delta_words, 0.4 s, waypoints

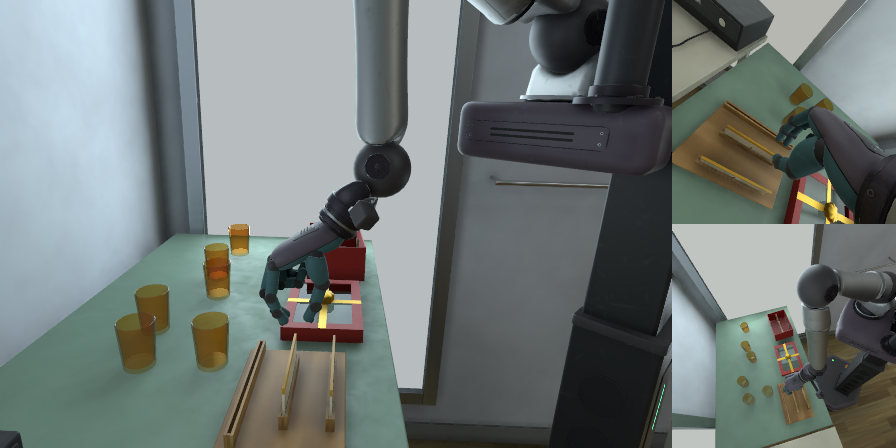R -48 289 541, 1 100 0, -100 1 0, 19, tips 15 30 124, 23 64 125, 6 64 125, -10 40 66, -22 39 60. Base. Camera 1210, 1 28 96, 100 -3 0

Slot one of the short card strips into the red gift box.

R left 6 down 22 near 56 cw 1 open 1t500500500i500499500m500499500r500500499l500500500 B499500500
